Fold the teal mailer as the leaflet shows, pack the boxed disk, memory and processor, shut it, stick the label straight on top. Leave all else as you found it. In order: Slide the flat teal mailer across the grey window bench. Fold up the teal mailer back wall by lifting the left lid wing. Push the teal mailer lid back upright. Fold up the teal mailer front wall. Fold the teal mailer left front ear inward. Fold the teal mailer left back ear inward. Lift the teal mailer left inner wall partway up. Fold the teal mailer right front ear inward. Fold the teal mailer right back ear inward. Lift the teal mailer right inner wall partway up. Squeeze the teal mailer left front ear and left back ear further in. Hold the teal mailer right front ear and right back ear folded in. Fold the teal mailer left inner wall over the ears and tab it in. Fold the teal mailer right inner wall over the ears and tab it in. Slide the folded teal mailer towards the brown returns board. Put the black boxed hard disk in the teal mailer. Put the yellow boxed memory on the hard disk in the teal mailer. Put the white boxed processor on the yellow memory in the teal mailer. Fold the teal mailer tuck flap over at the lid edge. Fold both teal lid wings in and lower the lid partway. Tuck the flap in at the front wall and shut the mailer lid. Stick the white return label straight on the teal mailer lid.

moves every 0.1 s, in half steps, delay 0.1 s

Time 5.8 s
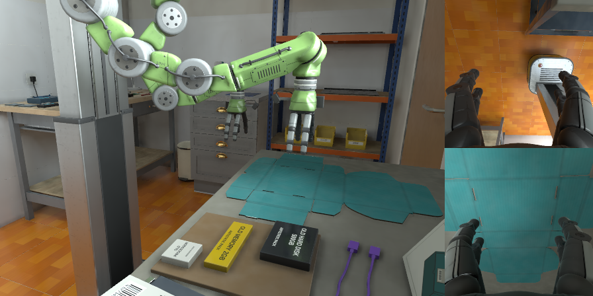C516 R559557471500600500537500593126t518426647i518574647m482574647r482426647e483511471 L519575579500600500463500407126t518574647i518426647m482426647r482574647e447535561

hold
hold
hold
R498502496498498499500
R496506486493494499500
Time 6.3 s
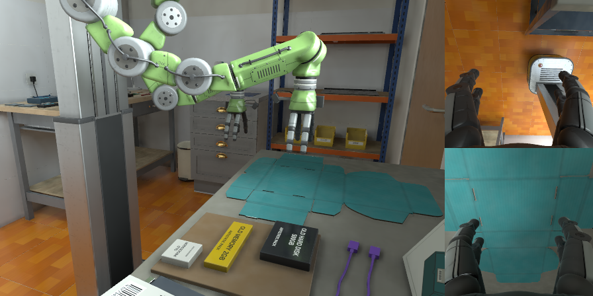C516 R559557471500600500537500593126t518426647i518574647m482574647r482426647e483511471 L519575579500600500463500407126t518574647i518426647m482426647r482574647e447535561

R495514475486488498500
R494520461479480497500
R493526447471472496500
R492526432463464497500
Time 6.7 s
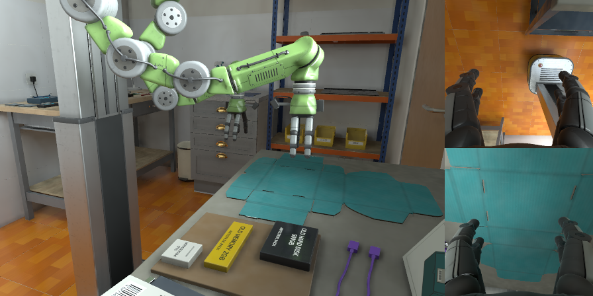C516 R558560465502599489527510596126t518426647i518574647m482574647r482426647e482513471 L519575579500600500463500407126t518574647i518426647m482426647r482574647e447535561

R490524420453456499500
R489518411444448504500
R489508406435442508500
R489496406427434514500
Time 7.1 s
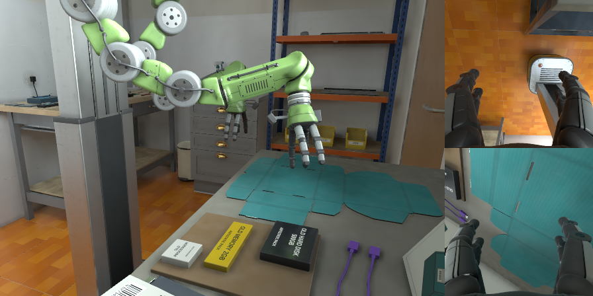C516 R557564447510590458495543590126t518426647i518574647m482574647r482426647e476519472 L518575579500600500463500407126t518574647i518426647m482426647r482574647e447535561

R489480409419428523500
R491460418410426533500
R494444437402424543500
R500428460393424550500
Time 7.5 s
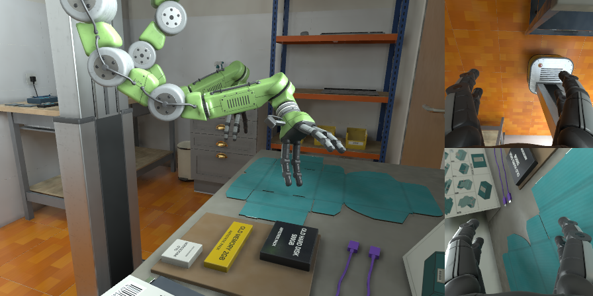C516 R556559428527558423448576540126t518426647i518574647m482574647r482426647e464529473 L518575579500600500463500407126t518574647i518426647m482426647r482574647e447535561

R509408487386428555500
R521382513380436553500
R534356537380444544500
R541338562378450537500
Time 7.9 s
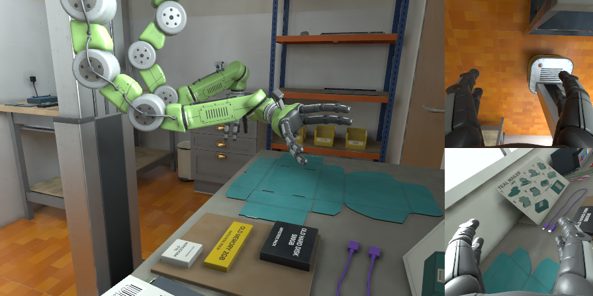C516 R562533428559501419425538446126t518426647i518574647m482574647r482426647e448537473 L518575579500600500463500407126t518574647i518426647m482426647r482574647e447535561

R543336585375456532500
R537350604375464532500
R530378618375470532500
R523408623372476535500
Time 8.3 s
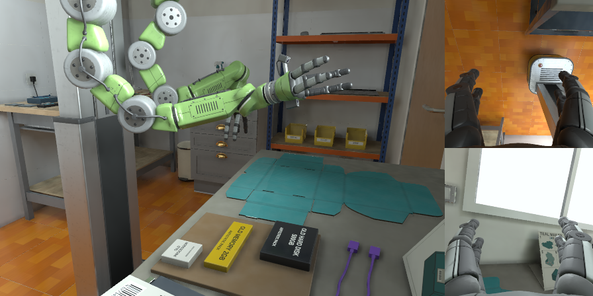C516 R570504446579465450440471425126t518426647i518574647m482574647r482426647e444537473 L519575579500600500463500407126t518574647i518426647m482426647r482574647e447535561

R516448617374484536500
R510478601375490537500
R506508582378496540500
R501528559382500541500
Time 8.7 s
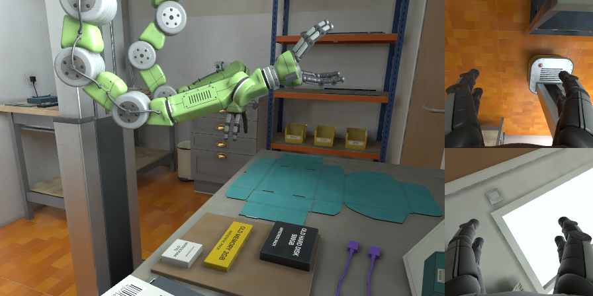C516 R574496469593464493463410476126t518426647i518574647m482574647r482426647e440534472 L518575579500600500463500407126t518574647i518426647m482426647r482574647e447536561

R498544533390504542500e481470497
R493554505394510543500e487496497
R488560474398516544500
R481552457408516542500
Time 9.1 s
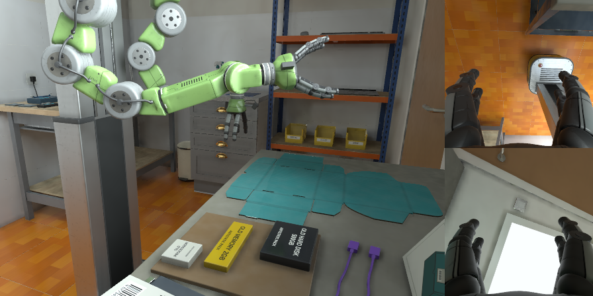C516 R574506475600494505492414550126t518426647i518574647m482574647r482426647e436527471 L518575579500600500463500407126t518574647i518426647m482426647r482574647e447536561

R475548447418516540500 L498500499
R467538437426516537500
R464528432436518534500
R464520435446518532500
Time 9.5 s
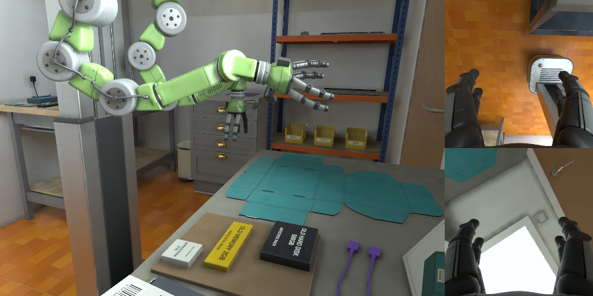C516 R568517463597520490518456588126t518426647i518574647m482574647r482426647e434525471 L519575579500600500463500407126t518574647i518426647m482426647r482574647e447536561

R466512439454518529500
R468508446463516524500
R473502455470512519500
R478500468477510514500
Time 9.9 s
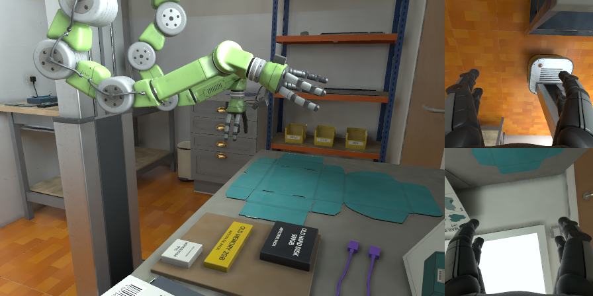C516 R561520449589533470535493594126t518426647i518574647m482574647r482426647e432523471 L519575579500600500463500407126t518574647i518426647m482426647r482574647e447536561

R484498481487506509500
R491498492
hold
hold
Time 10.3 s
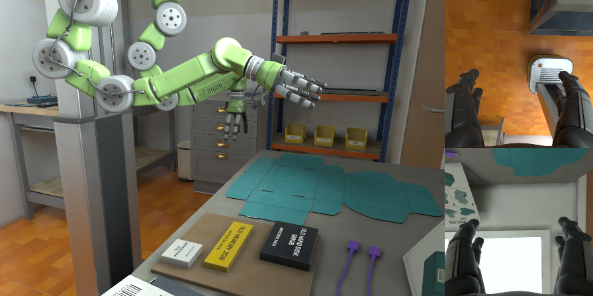C516 R559520446587535465537500593126t518426647i518574647m482574647r482426647e432523471 L519575579500600500463500407126t518574647i518426647m482426647r482574647e447536561

hold
hold
hold
R496496502
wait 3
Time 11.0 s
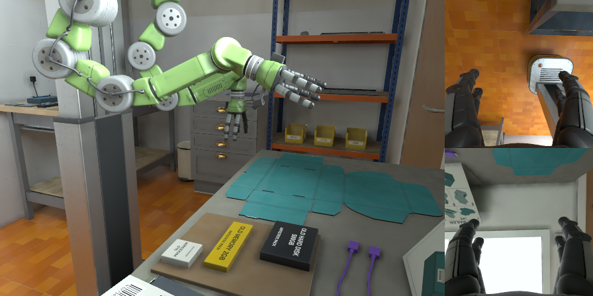C516 R559520447587534465537500593126t518426647i518574647m482574647r482426647e431523471 L519575579500600500463500407126t518574647i518426647m482426647r482574647e447536561

R498504496500500503500t500501501i500498501m500498501r500502501 L512494486501516496500t500499500i500501500m500501500r500499500e502496501
R498508490502500504500t500502500i500498500m500498500r500502500 L524488473501532493500t500495502i500508503m500508503r500492503e505496504
R498510487503500505500t500504501i500494502m500494502r500506502 L530486465502540491500t500498500i500502500m500502500r500498500
R498512487503498505500t500501499i500499499m500499499r500501499 L530488465502540491500t500496501i500506502m500506502r500494502
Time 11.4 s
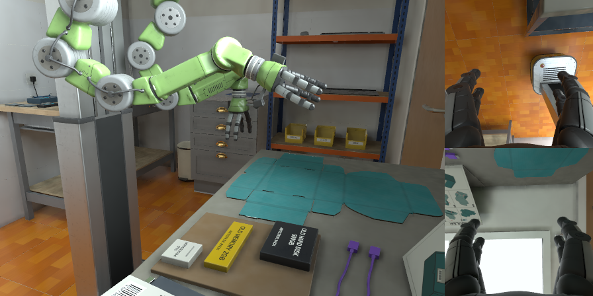C516 R559521445586537466537499593126t518428647i518571647m482571647r482429647e432522471 L523574575504600501447503415125t518571648i518430648m482430648r482570648e448536562

R499510489502498507500t500502501i500496501m500496501r500504501 L532486467502540489500t500490503i500515504m500515504r500485504
R499510489502500507500t500506502i500490503m500490503r500510503 L530486468502540489500t500498499i500501499m500501499r500499499
R499510489503500505500t500501500i500499500m500499500r500501500 L529488467501540490500t500498500i500503500m500503500r500497500
R498512487505498507500t500504500i500495501m500495501r500505501 L530486465502540491500t500505497i500492496m500492496r500508496
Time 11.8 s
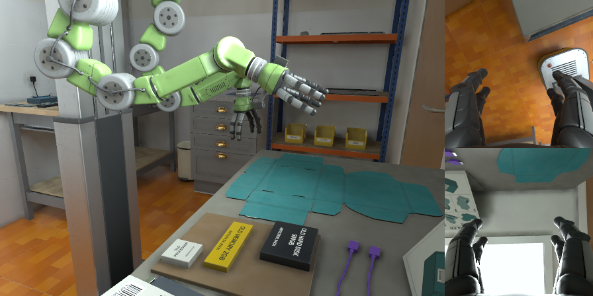C516 R559523443585541467536500593117t518432648i518565649m482565649r482435649e433522470 L529572569510599501428508431113t518566648i518437649m482437649r482563649e450537563

R498510487505498507500t500498499i500504498m500505498r500495498 L530486468502540491500t500500499i500498499m500498499r500502499
R496508489503500505500t500504501i500495501m500495501r500505501 L530486468501540490500t500492501i500510501m500510501r500490501
R498510490503500505500t500499499i500504498m500504498r500496498 L530486468501538490500t500497500i500499500m500499500r500501500
R499510489503500505500t500503500i500499500m500499500r500501500 L530486468501538490500t500494501i500505501m500505501r500495501
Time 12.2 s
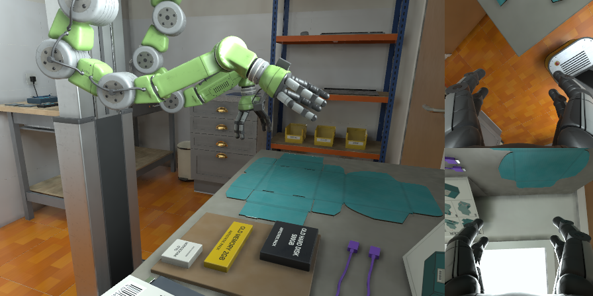C516 R559526440583546469536498593114t518434648i518564649m482564649r482436649e434521469 L537569561517599498411515457107t518562648i518439649m482439649r482561649e456538563

R499510489503498505500t500499498i500503498m500504498r500496498 L529488467502540491500t500502499i500496498m500496498r500504498
R498512487502498507500t500503500i500499500m500499500r500501500 L529488467502540491500t500499500i500502500m500502500r500498500
R498512487503498508500t500506501i500492502m500492502r500508502 L530486468502540489500t500490501i500515502m500515502r500485502
R499512489505500507500t500500499i500502499m500501499r500499499 L530488468502540489500t500499499i500501499m500501499r500499499e528510498
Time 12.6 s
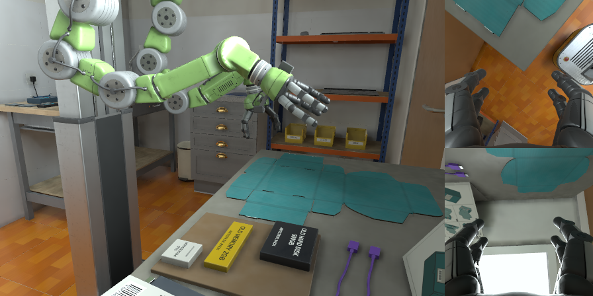C516 R560529438581551471535498594111t518437648i518564648m482564648r482436648e436520468 L543566554522597494403521484103t518560648i518441649m482441649r482559649e460539563

R499512489503500505500t500502500i500497500m500497500r500503500 L532488467504540490500t500498500i500502500m500502500r500498500
R498516487503500505500t500498499i500503498m500504498r500496498 L532490467504538490500t500494500i500506500m500506500r500494500
R498512487503498505500t500501500i500499500m500499500r500501500 L532488467504538490500t500501500i500497499m500497499r500503499
R499516489503498505500t500505501i500493501m500493501r500507501 L530490468506540490500t500497500i500505500m500505500r500495500
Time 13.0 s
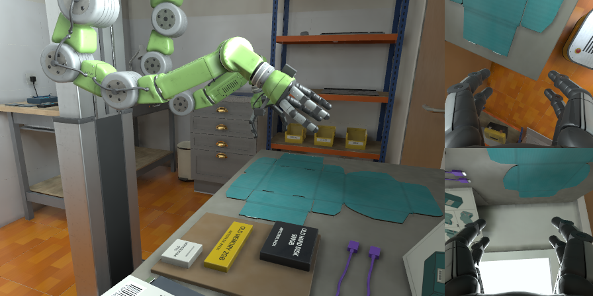C516 R560532436579554472535497594110t518437647i518563647m482564647r482436647e437520468 L550565548526596491404527508092t518554648i518446649m482446649r482554649e465541562

R499516489503498505500t500501500i500500499m500500499r500500499 L529490467508540488500t500504499i500495498m500495498r500505498
R498516487505500507500t500504501i500495501m500496501r500504501 L530492468508538488500t500501499i500497498m500497498
R496516489503500508500t500498499i500503499m500502499r500498499 L532492467506538487500t500499499i500499499m500499499r500501499
R498516490502500507500t500499499i500501499 L532494467508538488500t500499499i500501499m500501499r500499499
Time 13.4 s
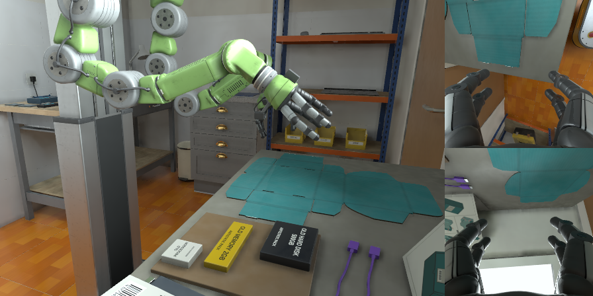C516 R560536433577559475534496594103t518440648i518559648m482560648r482440648e439519466 L557563540531594487415534539098t518557647i518443647m482443647r482557647e471541560

R499518489503498505500t500501500i500497500m500497500r500503500 L529494467509538487500t500496500i500504500m500504500r500497500
R499520489503498505500t500500499i500500499m500500499r500500499 L529494467509536487500t500492501i500510501m500510501r500491501
R498518487503500505500t500503500i500497500m500497500r500503500 L530496468510536485500t500499500i500501500m500501500r500499500
R499520489503500505500t500500499i500501499m500500499r500500499 L532498467510536485500t500497500i500506500m500506500r500494500
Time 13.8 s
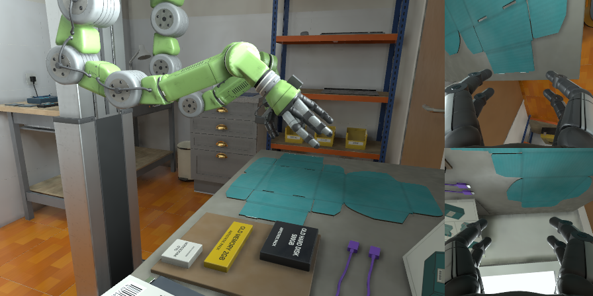C516 R560540431574563477533496594103t518440647i518559647m482560647r482440647e441519465 L564562533536592485431537563085t518551647i518449647m482449647r482551647e476542558

R499520489503498505500 L530498468510536485500t500503499i500498499m500498499r500502499
R499520489503498505500t500499500i500500499 L529498467512536484500t500499500i500504500m500504500r500496500
R498522487503500508500t500501500i500499500 L529498467513536485500i500498500m500498500r500501500
R499522489503500508500m500499500r500501500 L529498467513536485500t500498500i500501500m500501500r500499500
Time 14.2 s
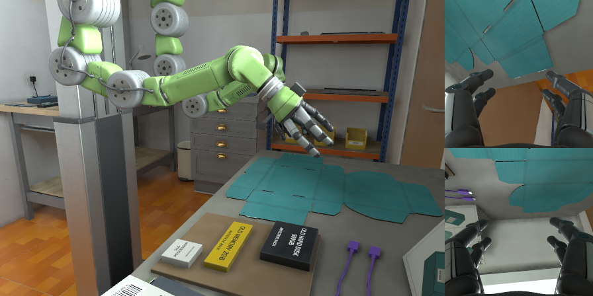C516 R560545428571567479533495594102t518440646i518559646m482559646r482441646e443519464 L571562526541590483454537581085t518551647i518451647m482451647r482550647e479542556

R499522489503498505500t500502500 L530500468512536484500i500499500m500499500
R498522490503498505500t500502500i500498500m500498500r500502500 L530500468513534482500t500498500i500501500m500501500r500498500
R496522489503500505500t500504501i500493501m500494501r500506501 L530500468513534482500t500496500i500505500m500505500r500495500
R499522489503500505500t500501500i500498500m500497500r500503500 L529500467512536484500t500498500i500502500m500502500r500499500
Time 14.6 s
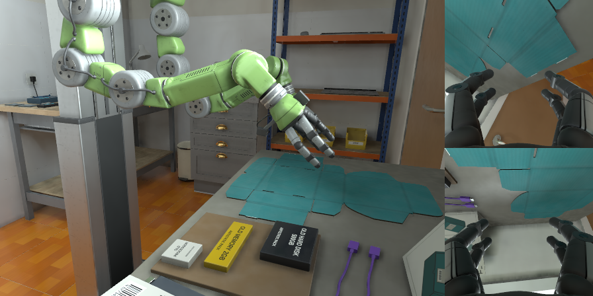C516 R560549427569570481532494594099t518443646i518557646m482558646r482442646e444519463 L577562520546587480476533591083t518550647i518450647m482450647r482549647e482542554

R499524489503500505500t500502501i500495501m500495501r500505501 L530500468512536484500t500497500i500505500m500505500r500496500
R499522489503498505500t500506501i500491501m500490501r500510501 L530498468513536482500t500492499i500512499m500512499r500488499
R499526489503498508500t500499500i500499500m500499500r500501500 L530500468513536482500t500501500i500501500m500501500r500500499
R499522489t500503500i500495500m500495500r500505500 L530500468512534484500t500496500i500507500m500507500r500493500
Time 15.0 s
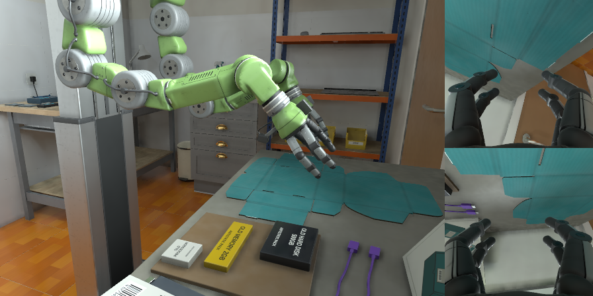C516 R560555424565574483532493595086t518447647i518549647m482549648r482451648e447519461 L585563513550583475508524597068t518543646i518460646m482460646r482541646e486541552

R499524489503500505500t500499499i500505499m500504499r500496499 L530500468513534485500t500501500i500496500m500496500r500504500
R498524490505500507500t500501499i500503499m500503499r500497499 L530500468513536485500t500498500i500499500m500499500r500501500
R499522489505498507500 L530498468513536482500i500497500
R496522489503498505500i500501500 L528498471512534484500m500499500
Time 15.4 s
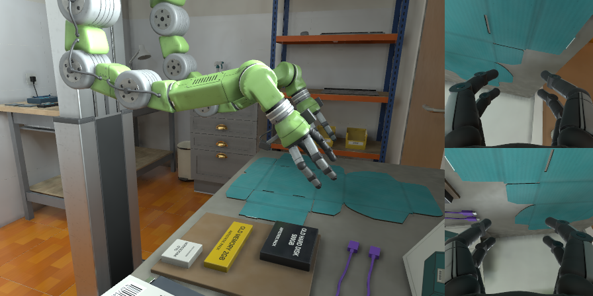C516 R561561422562577486532492595090t518447646i518553647m482553647r482447647e450519459 L592563505552580470534513593070t518543646i518458647m482458647r482543646e491539550

R498514493 L516500482506522490500
L505498494
hold
hold
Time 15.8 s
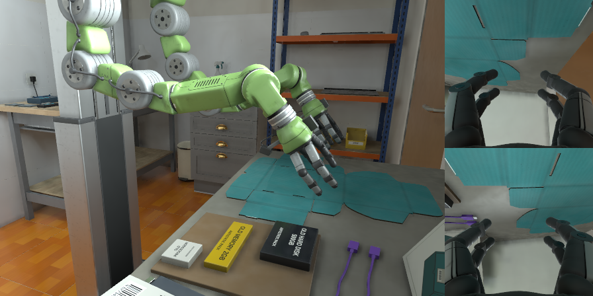C516 R561563420561578486531492595090t518447646i518553647m482553646r482447646e451519458 L594563503553578467544509590070t518543646i518457647m482457647r482543646e492538549

hold
hold
L499498502
L497498503
R497498500
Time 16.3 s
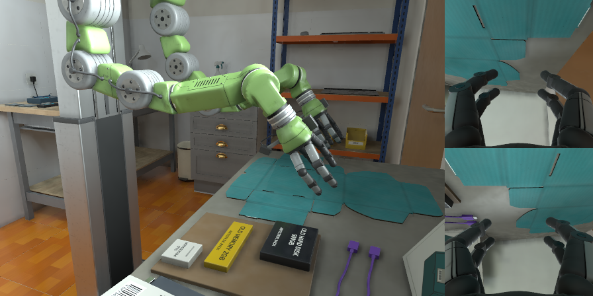C516 R561563421561578486531492595090t518447646i518553647m482553646r482447646e451519458 L594563503553578467543509590070t518543646i518457647m482457647r482543646e492538549

L496498502
hold
hold
R497532500 L497532500
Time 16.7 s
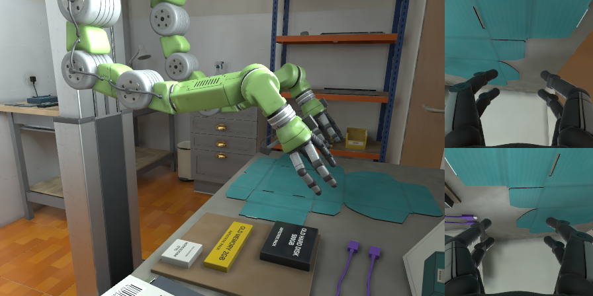C516 R561563421561578486531492595090t518447646i518553647m482553646r482447646e450519458 L594563503553578467543509590070t518543646i518457647m482457647r482543646e492539549

R496564502 L497562503
R496570502 L496570502
R497552503 L497552503501500498500
R496538502 L496540502
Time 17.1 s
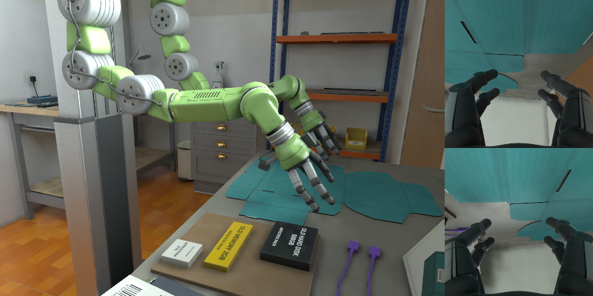C516 R560575421561578486531492595090t518447646i518553647m482553646r482447646e450523458 L594575504553578467543509590070t518543646i518457647m482457647r482543646e489541550

R492528503499500502500 L492528503
R479514509502500504500 L478514507502500504500
R463506515503500508500 L461506514503500508500
R443506523507500514500t501500501 L443506523505500515500
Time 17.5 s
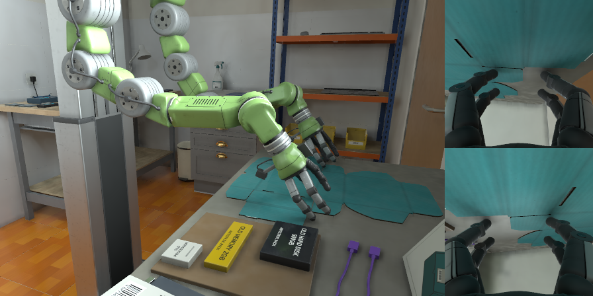C516 R557578422559580487531492595090t518447646i518553647m482553646r482447646e448524459 L590578505551580468543508590070t518543646i518457647m482457647r482543646e487542551

R434506527507500519500 L434506527507500519500
R430506529510502522500 L430506529507498522500
R427508529512502523500 L427506529509498523500
R427508529513500525500t501501500 L427506529509500526500t501501500
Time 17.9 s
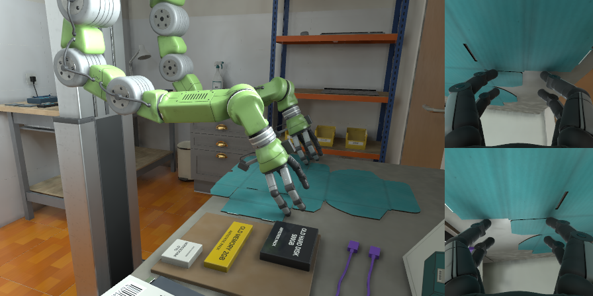C516 R545578427550586490533492594091t518446647i518553647m482553646r482447646e443523461 L578579510542586472542508590070t518543646i518457647m482457647r482543646e482543553

R430508529512500526500 L430506529509500526500
R438508526510500522500 L438506526507500522500t502501501
R446508522510500516500t502501500 L446506522506500518500
R455508519508500512500 L456506517504500514500
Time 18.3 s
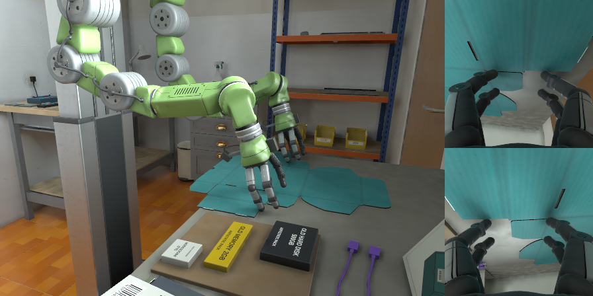C516 R532579432536593495534492594090t518447647i518553647m482553646r482447646e438521463 L565579515529593478541509591070t518543647i518457647m482457647r482543646e478544554

R461508514508500509500 L463508515504498511500
R477508509 L477508509t501500500
R489508504503502503500 L489506504499500504500
R495508503 L496506502
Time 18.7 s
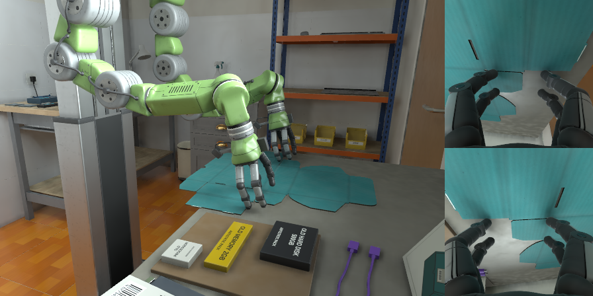C516 R527579434532595497534492594090t519447646i518553647m482553646r482447646e435520464 L559579517524595480540509591071t519544647i518457647m482457647r482543646e476544555

hold
R496502505 L500502500497498503500
R503474515505500507500e513498498 L522480496492496506500
R507446532505502510500t500501501e523496498 L545458491485494511500t500499500i500501500m500501500r500499500
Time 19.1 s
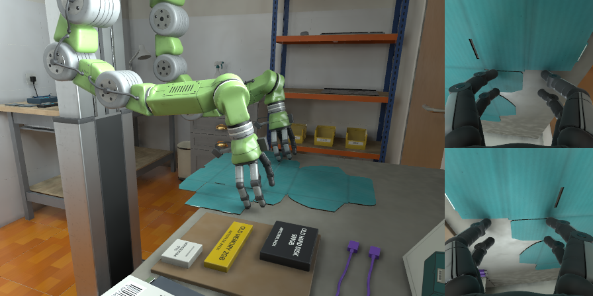C516 R526579435530595497534492594090t519447646i518553647m482553646r482447646e435519465 L560579517523595480540510591071t519544647i518457647m482457647r482543646e476544555

R500450564502502507500t499500500e505504512 L553454493474492512500
R480480594498502506500e475512526 L544470501467490511500t499498500
R465500610496500505500 L532484506464488511500t499496500i500506500m500506500r500494500
R464500612496500502500 L528484508462488510500t499499500i500501500m500501500r500499500
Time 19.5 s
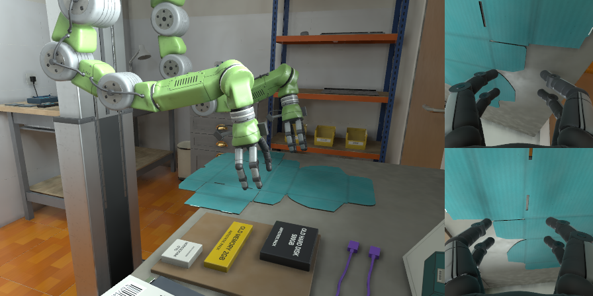C516 R525572449525597497536494593090t519447647i518553647m482553646r482447646e435521467 L570572516517592464533530590068t519542647i518458647m482458647r482542646e487540555

R465502610496502502500e467504519 L527488505464488508500
R468502610496502502500e476506516 L529492504464488508500t500501500i500499500m500499500r500501500
R470504609495502503500 L531494503464488508500t500499500
R471508604e491512511 L530496505464488508500t500499500i500501500m500501500r500499500e511496512
